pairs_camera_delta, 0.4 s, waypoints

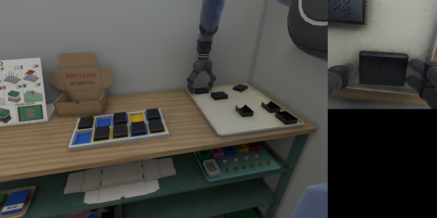R 218 -123 1154, 2 87 49, -97 14 -19, 84, tips 0 -54 176, 15 52 178, -15 52 178. Base. Camera 498, -2 -87 -49

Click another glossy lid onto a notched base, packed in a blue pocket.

position x=+1 y=+1 z=+1 rotation rx=+0.5 ry=+0.5 rz=+0.1 grip=+1 thumb thumb_x=+0 thumb_y=-1 thumb_z=+0 index index_x=+0 index_y=+0 index_z=+0 middle middle_x=+0 middle_y=+0 middle_z=+0 | base forward=+0 left=+0 turn_left=+0.0
